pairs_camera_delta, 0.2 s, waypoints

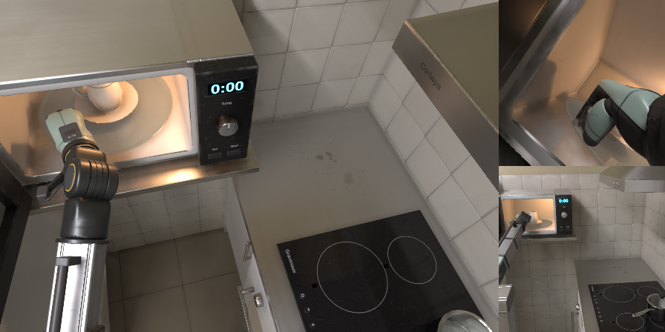R -396 -68 788, -37 2 93, -36 -92 -13, 0, tips 21 44 80, 17 51 125, 6 44 75, -10 40 66. Camera 1045, 8 -56 -83

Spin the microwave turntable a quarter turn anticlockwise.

position x=+16 y=+11 z=+1 rotation rx=-0.3 ry=+1.0 rz=+1.2 thumb thumb_x=+0 thumb_y=+0 thumb_z=+0 index index_x=+1 index_y=-3 index_z=-1 middle middle_x=+0 middle_y=+0 middle_z=+0 ring ring_x=+0 ring_y=+0 ring_z=+0
